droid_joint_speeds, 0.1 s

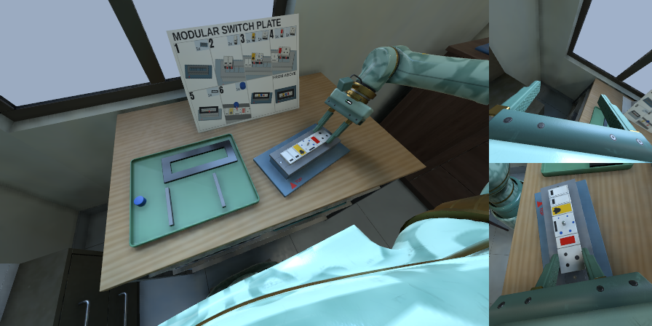R joints 113 85 -109 100 -86 92 -121, 436 -391 808, -11 53 -84, 98 20 0, 43. L joints 98 107 -24 136 -119 106 18, 386 428 1150, 81 18 -56, 27 -96 9, 110. Torso joints 173. Base. Head -23 57. Camera 209 -27 1190, 50 -21 -84, -39 -92 0

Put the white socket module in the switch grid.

[0.00, 0.00, 0.00, 0.01, -0.01, 0.01, 0.01, 0.48, 0.01, 0.01, -0.01, 0.00, 0.01, -0.01, 0.00, 0.00, 0.000, 0.000, 0.000, 0.00, 0.00, 0.00]
